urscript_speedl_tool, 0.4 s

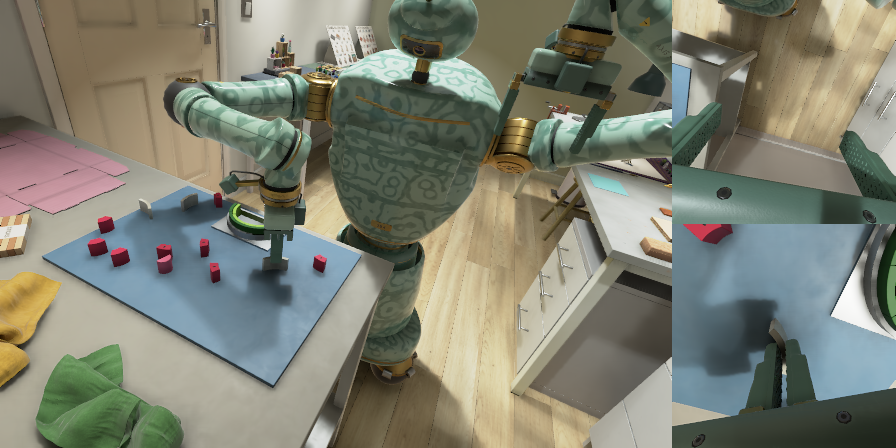R -53 414 499, 0 100 0, -14 0 99, 6. L 355 141 545, 0 100 0, 94 0 -34, 110. Base. Camera 1218, 8 55 83, 99 -15 0

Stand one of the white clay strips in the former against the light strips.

speedl(in_tool([0.000, 0.002, -0.023, 0.00, 0.00, -0.03]), a=5) # right
rq_move(246) # right
speedl(in_tool([0.000, 0.000, 0.000, 0.00, 0.00, 0.00]), a=5) # left
rq_move(0) # left
set_base([0.000, 0.000, 0.000])
